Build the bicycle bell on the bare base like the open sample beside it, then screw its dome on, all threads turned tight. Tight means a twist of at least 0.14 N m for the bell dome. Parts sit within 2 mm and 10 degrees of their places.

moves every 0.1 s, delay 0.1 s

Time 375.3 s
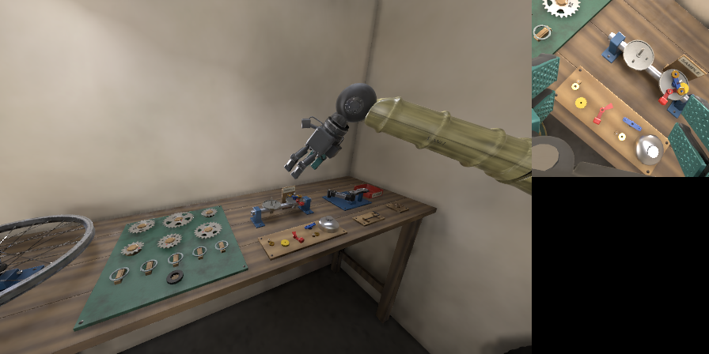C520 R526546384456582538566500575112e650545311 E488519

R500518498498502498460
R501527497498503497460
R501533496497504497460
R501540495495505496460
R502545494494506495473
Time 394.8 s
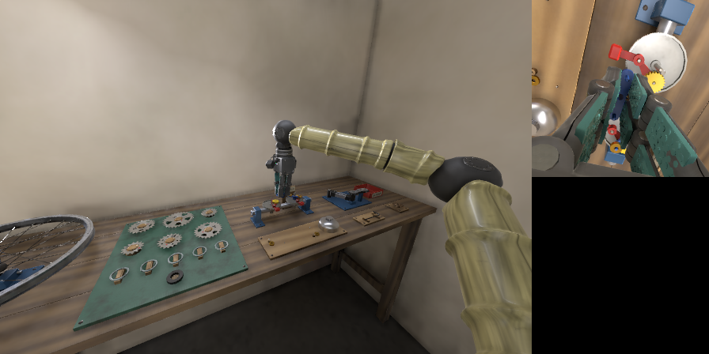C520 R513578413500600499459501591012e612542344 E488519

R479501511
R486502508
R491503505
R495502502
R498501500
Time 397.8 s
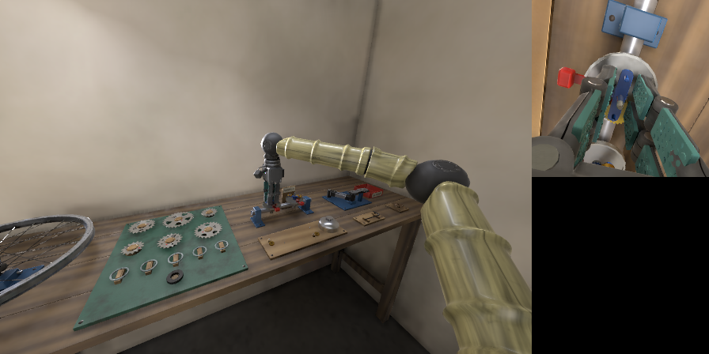C520 R504590418500600500460500592021e603545351 E488519

R502481498
R510478492
R520482486501499500500
R532490479500498500500
R540498473500496500509
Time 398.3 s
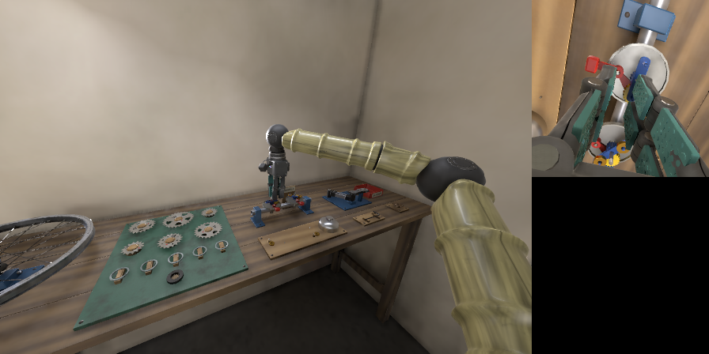C520 R511581414500600501459499591021e607543347 E488519

R542505470500495500500
R542508471499495500500
R541511472499494499500
R540515472499494499500
R537517473499495500500e537522476
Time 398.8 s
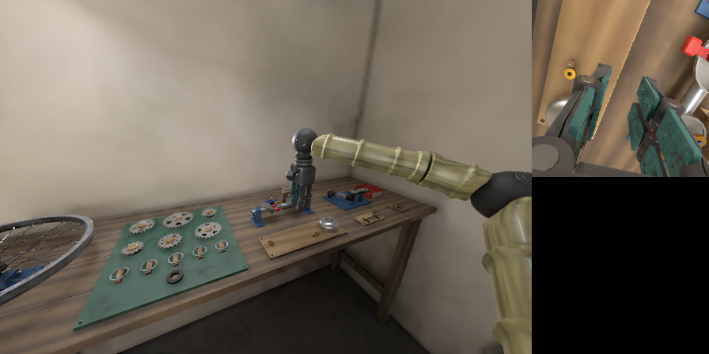C520 R533585398500600501451499587030e630548334 E488519

R533517477499495500500
R525518483
R517518488499498499500
R508515493
R503512497500499500500
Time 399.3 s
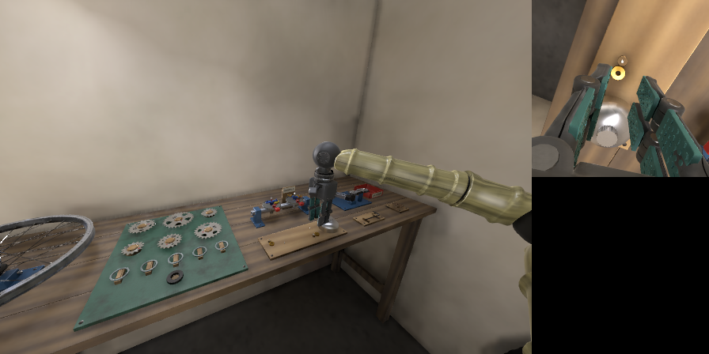C520 R547595388500600500445500584030e645557323 E488519

R500506500500499500500
R499502500
hold
hold
R495503496
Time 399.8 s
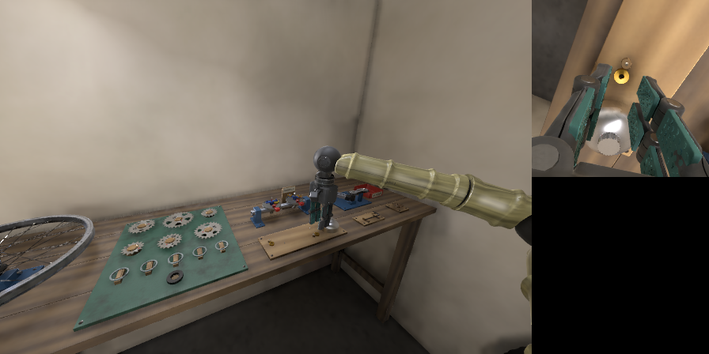C520 R547598388500600500445500583030e647559322 E488519

R489507493
R488512492
R491516494
R495517496
R498515498
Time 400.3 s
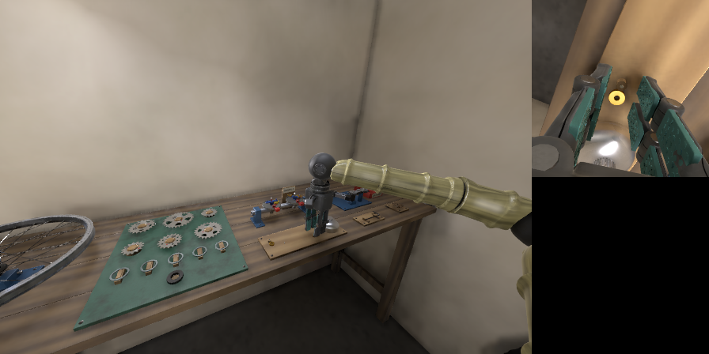C520 R543604385500600500444500583030e646559324 E488519

R499510500
R499506500
R499503500
hold
hold
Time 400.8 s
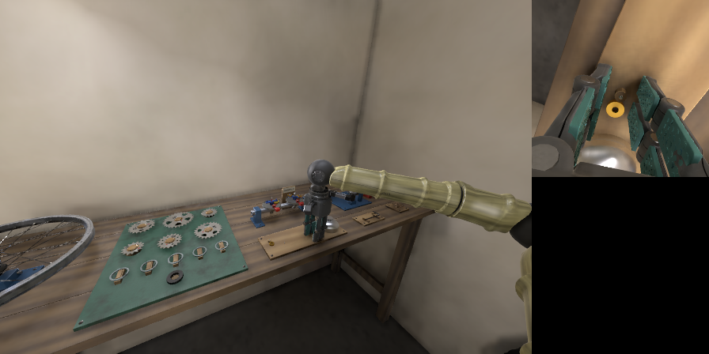C520 R543608385500600500445500583030e646561324 E488519

R500500499500500500483
hold
hold
hold
R499498500
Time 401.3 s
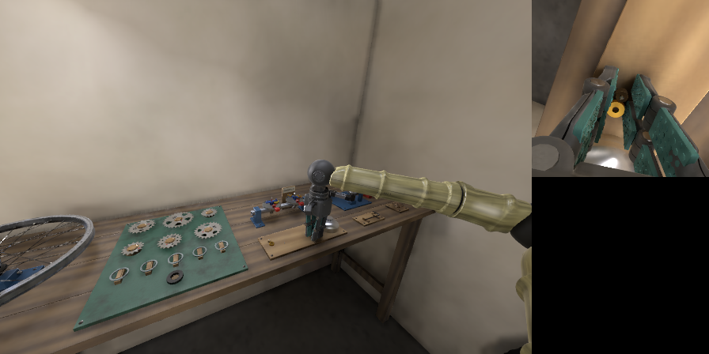C520 R543608385500600500445500583018e646561324 E488519

R499490500500500500494
R498480501
R490472506500501500500
R479470512500502500500e480485516
R469470518500503500500e470482523
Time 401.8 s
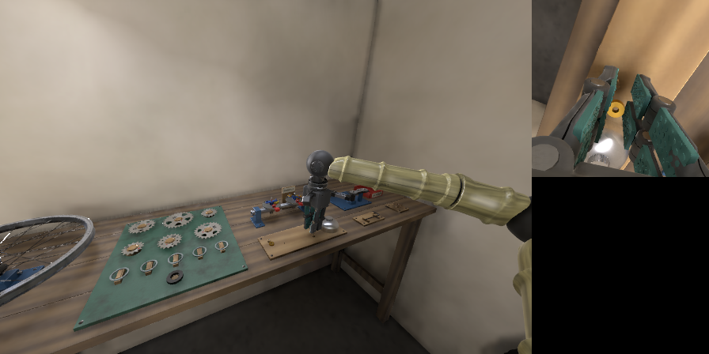C520 R540599387499600500445500584018e644557325 E488519

R463471522500504500500e464479525
R461471523500505500500e461478525
R460473524501505500500
R458479525501506500500
R456486526501506500500
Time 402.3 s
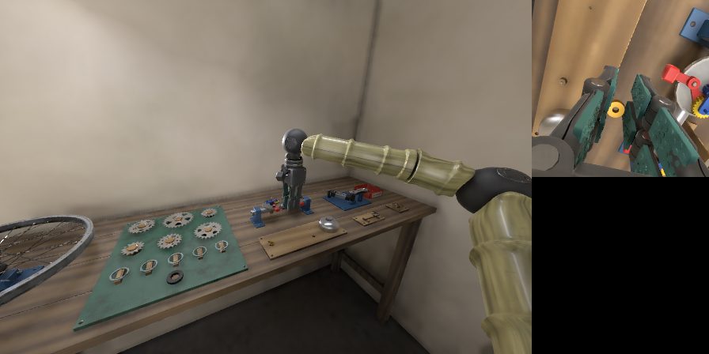C520 R520584399500600499453501588018e625546338 E488519

R457493526501505500500
R460497524501504500500
R467500520
R474503515501501501500
R484506510
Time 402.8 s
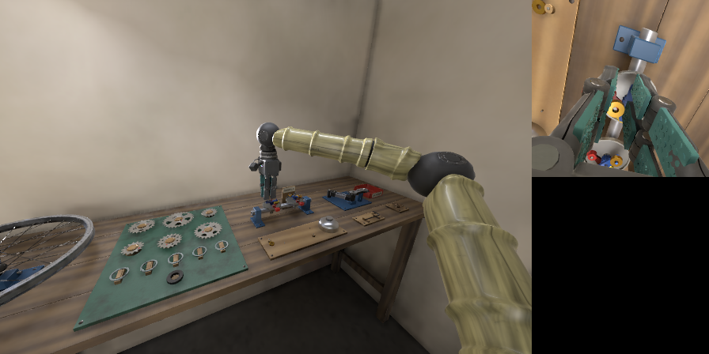C520 R500581412500600499459501591018e602540349 E488519

R492507506
R496505502500500500500
hold
hold
R500499500
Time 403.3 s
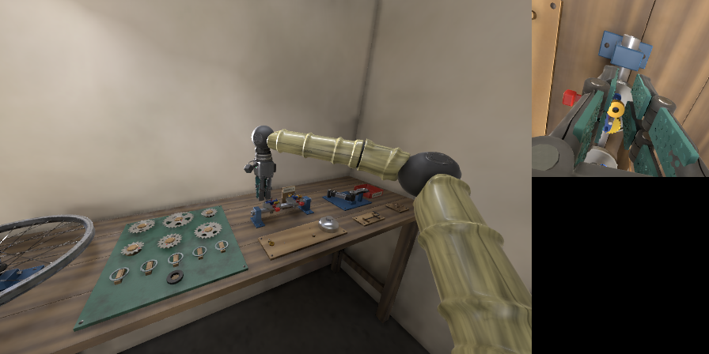C520 R496583414500600500460500592018e598541351 E488519

hold
hold
R500503500
R500506500
R500507500500501500500
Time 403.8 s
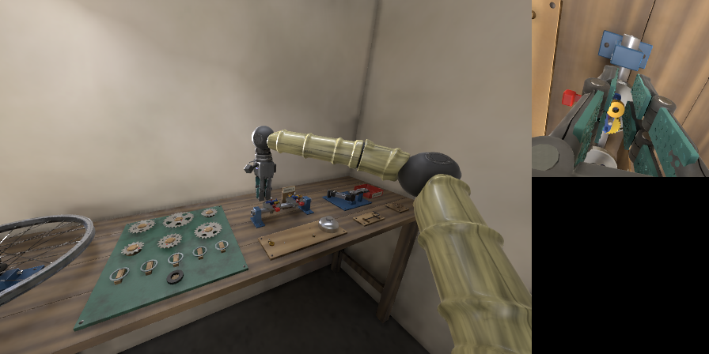C520 R496584414500600500460500592018e598541351 E488519

R500506499
R500505499
R500505499
R499505500
R499504500
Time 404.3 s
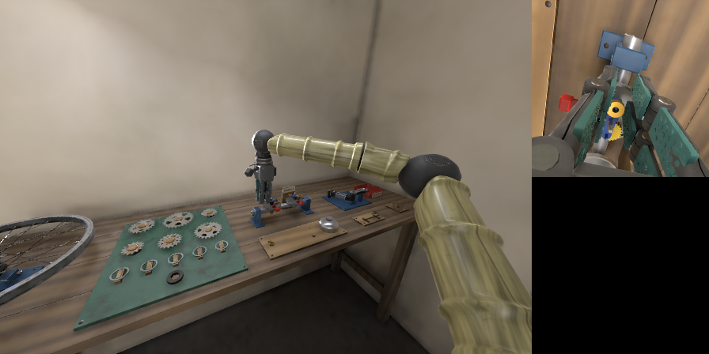C520 R496587414500600500460500592018e598542352 E488519

R499503500
R500502499
Re501504501
R500500500
hold
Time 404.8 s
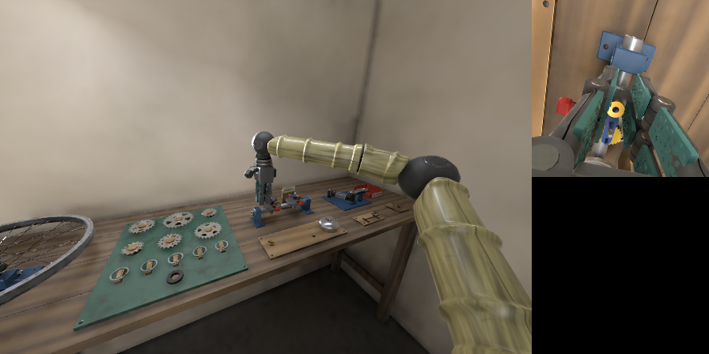C520 R496588414500600500460500592017e599543352 E488519

hold
hold
R500500500500500500510
hold
hold
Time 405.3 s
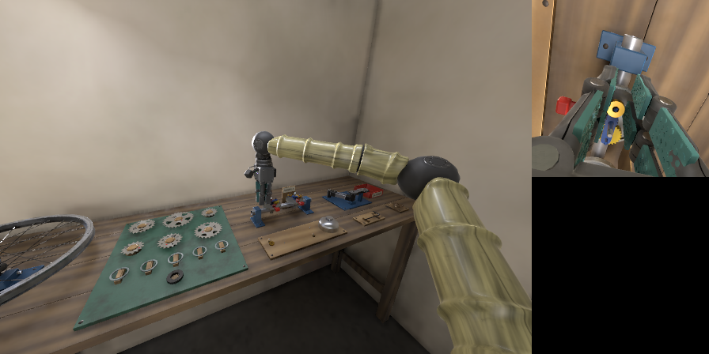C520 R496588414500600500460500592025e598543352 E488519

hold
R499499499
hold
hold
hold
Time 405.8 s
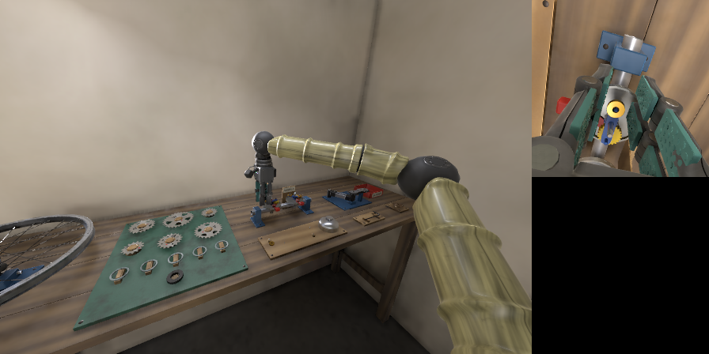C520 R496588414500600500460500592027e598543352 E488519

R500491500
R500482498
R503481486500502500500
R506487475500506500500
R508493472500512500500
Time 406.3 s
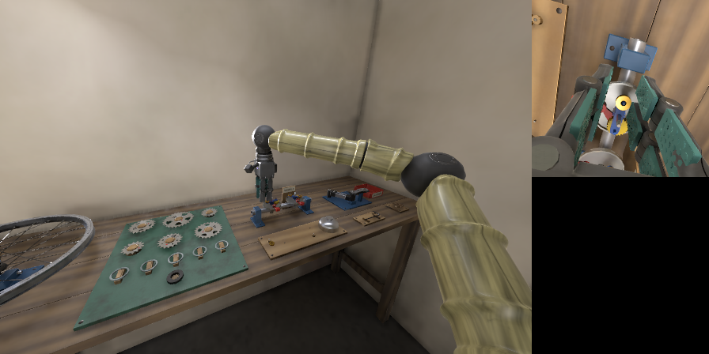C520 R497582410500600500463500593027e599541351 E488519

R507499472500516500503
R505502474500517499500
R506502476499518500500
R505503477499518500500
R505504479499518500500
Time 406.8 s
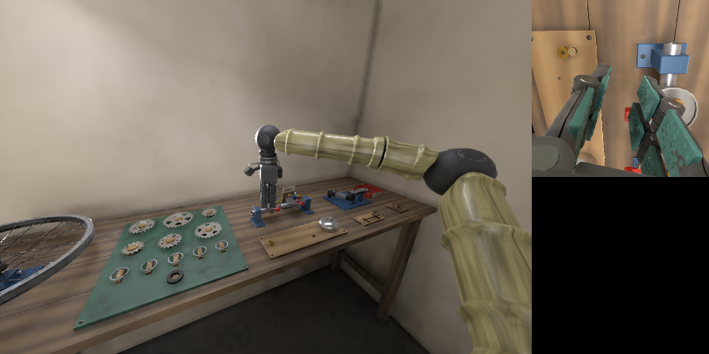C520 R500582396500600500492500600030e608537345 E488519

R505505479500517500500e512500493
R505505480500517500500
R505506480499518500500
R504507480499518500500
R504509480500518500500
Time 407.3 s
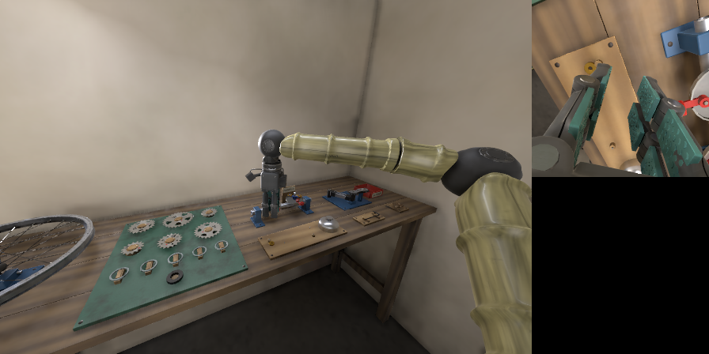C520 R503585385500600500526500597030e614536340 E488519

R505509480500517500500
R505510480499517500500
R505512480499517500500
R504514482500517500500
R503516485500515500500
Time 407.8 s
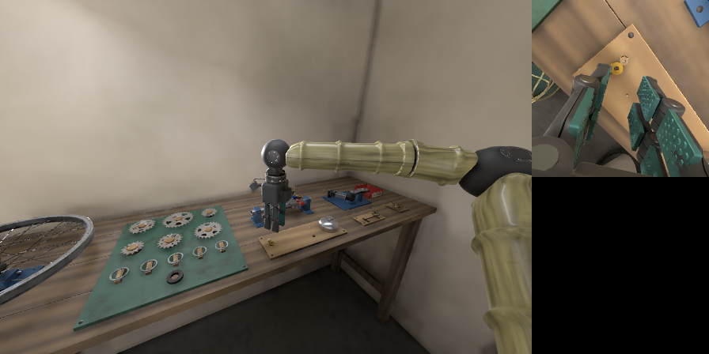C520 R506591374500600500556500583030e619534336 E488519

R502515491499511500500
R500512497499507500500
R500506500500503500500
hold
R500500499
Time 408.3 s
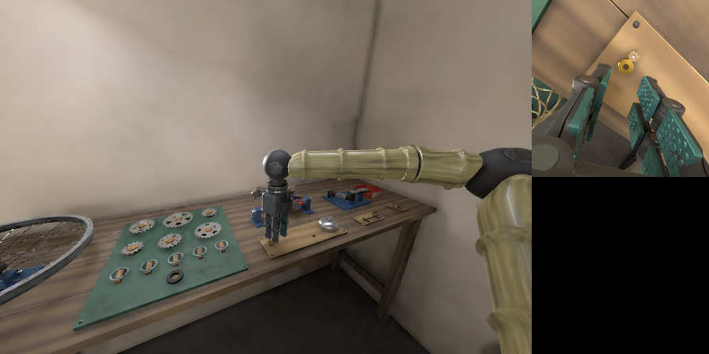C520 R507597371500600500568500574030e621535335 E488519

hold
hold
hold
R500508500e500507504
R500517501
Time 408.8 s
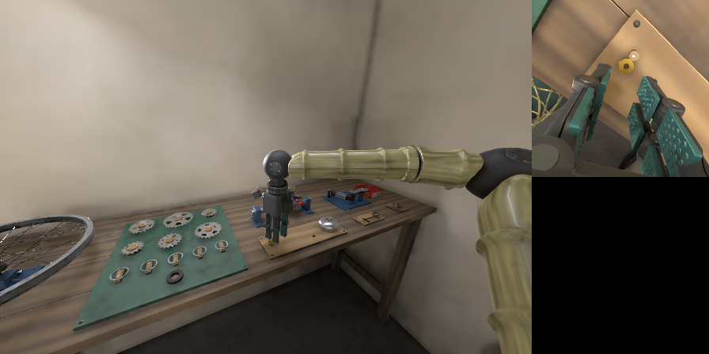C520 R507597371500600500567500574030e621535335 E488519

R500521501
R500519500
R499513500
R499509500
hold
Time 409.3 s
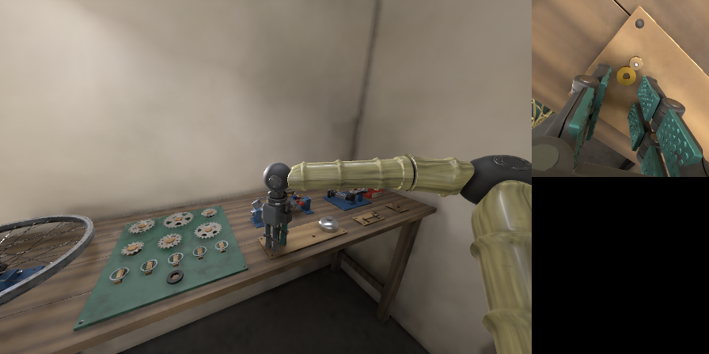C520 R507607371500600500567500574030e622539337 E488519

hold
hold
R500500500500500500483
hold
hold
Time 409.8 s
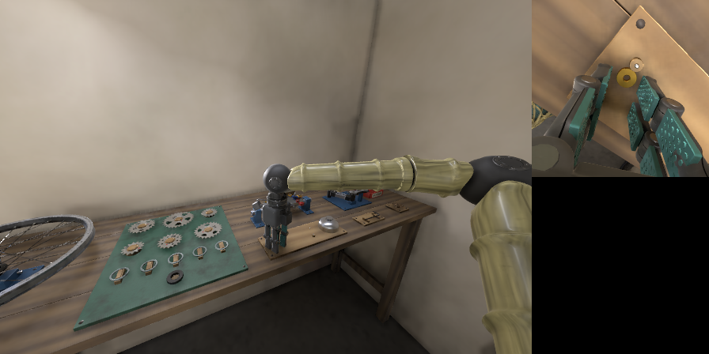C520 R507608371500600500567500574022e622540337 E488519

hold
R500494500
R500485500500500500494
R500476505500497500500
R501472514500493500500
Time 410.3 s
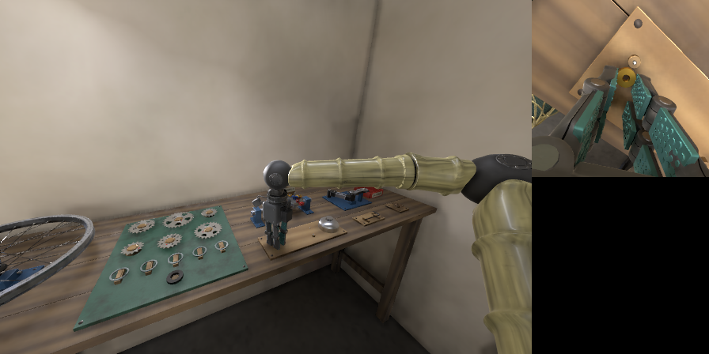C520 R507604371500600500567500574018e622539336 E488519

R502473521500488500500
R503478524500484500500
R503482524500482500500
R503483523501481499500
R503484522501481499500e495504506
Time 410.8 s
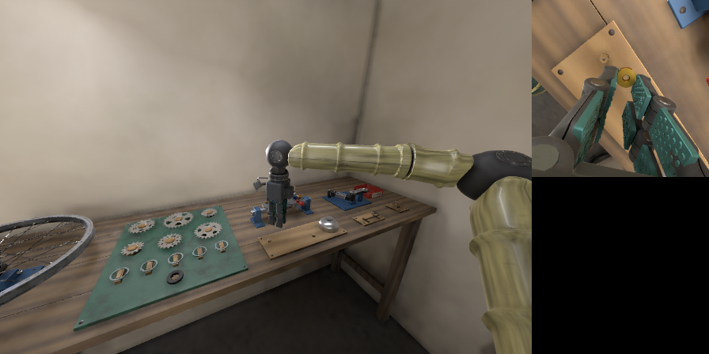C520 R508591383500600499545501589018e620537337 E488519

R503485521501482500500
R503486521500482500500
R502488521500481500500
R502489522501481500500
R503491523501481500500
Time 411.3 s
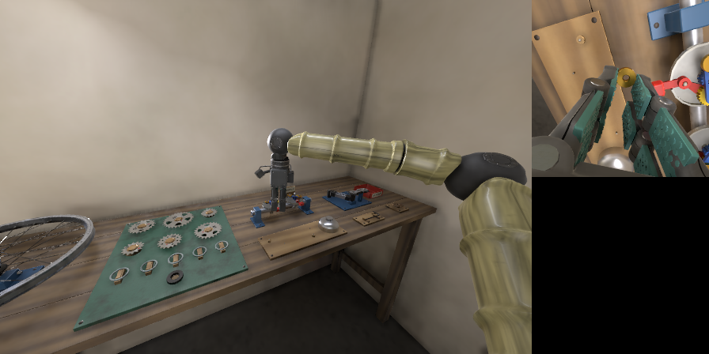C520 R510584395500600499510501599018e617538340 E488519

R503494524501481500500
R503496526500481499500
R503497528500481499500
R503497530501482500500
R504499530501484500500
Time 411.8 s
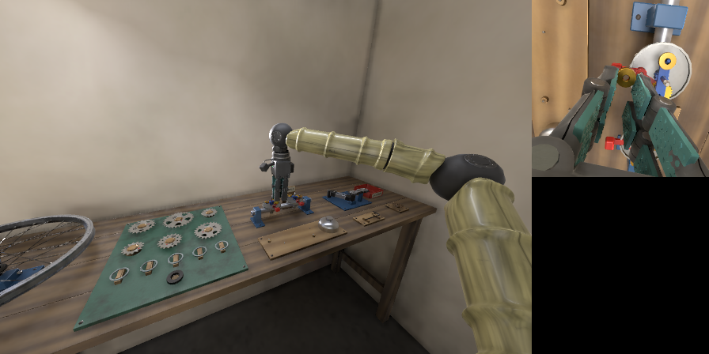C520 R512581409500600499475501597018e612540344 E488519

R504501529501488500500
R503504524501493500500
R501506515
R501506507
hold
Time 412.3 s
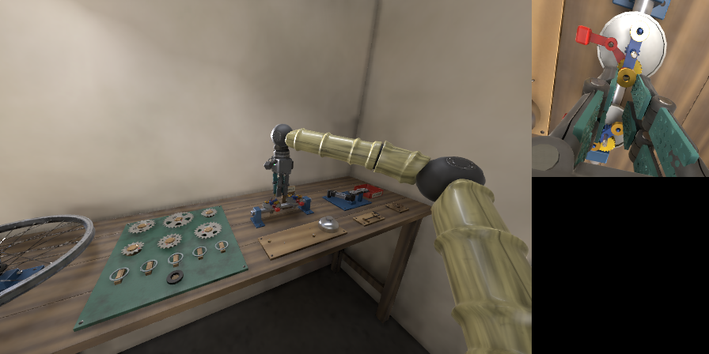C520 R514583422500600500460500592018e607543347 E488519

R500500500
hold
hold
R499503500500498500500
R498506500500497499500
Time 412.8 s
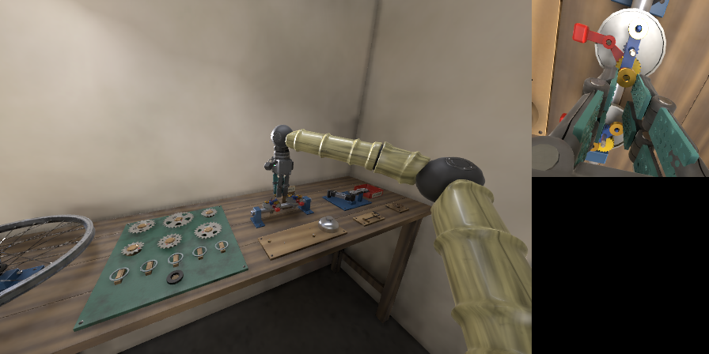C520 R514583422500600500460500592018e607543348 E488519

R499507500
R499506499
R500505499
R500504499
R499504500
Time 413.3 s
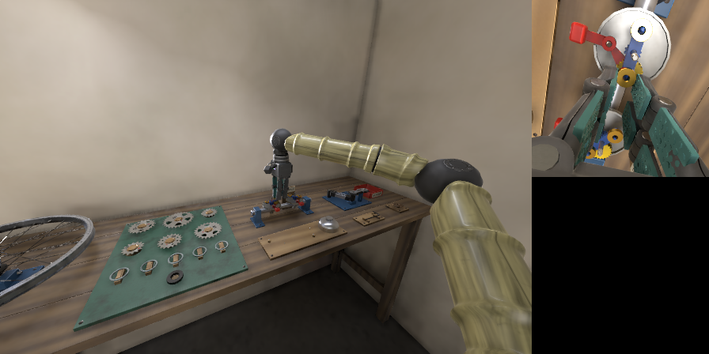C520 R514587422501600500458500591018e607544348 E488519

R499504499
R499503499
R500502500
hold
hold
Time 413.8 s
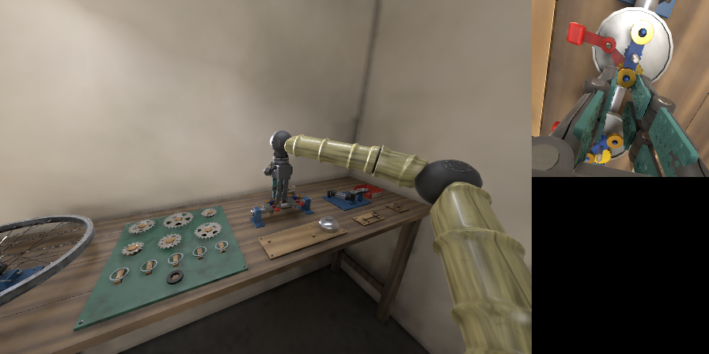C520 R514588422501600500458500591017e608545348 E488519

hold
hold
hold
R500501499
Re502505501
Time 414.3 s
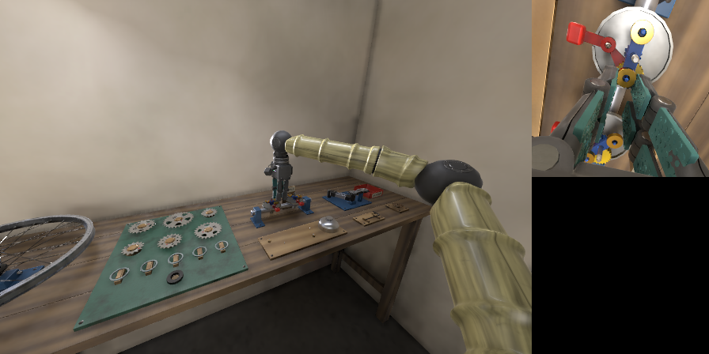C520 R514588422500600500458500591017e608545348 E488519

hold
hold
hold
R499501500500500500510
hold
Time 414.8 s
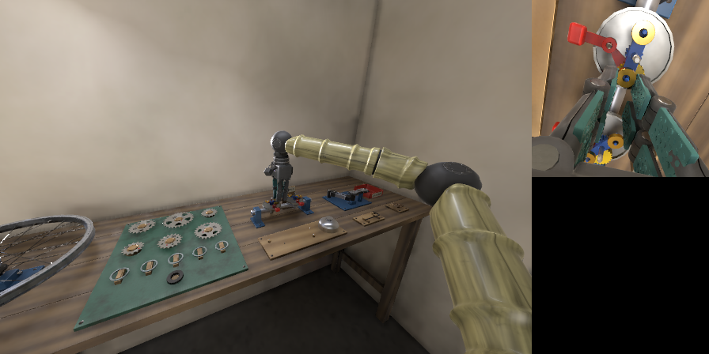C520 R514588422500600500458500591017e608546349 E488519

hold
R500499500
hold
hold
hold
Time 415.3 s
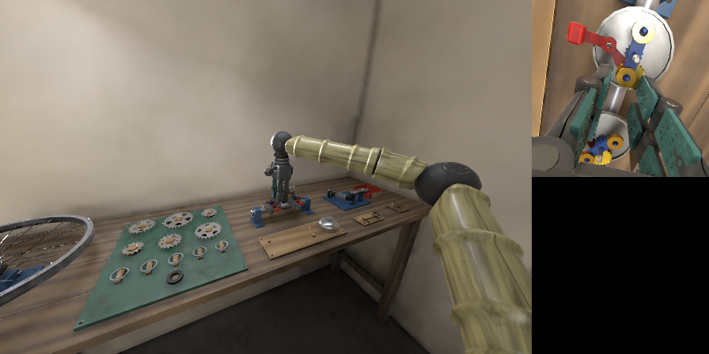C520 R514589422500600500458500591027e608546349 E488519

R499490500
R502482499
R513481493500498500500
R526487489500494500500
R533493487500489500500
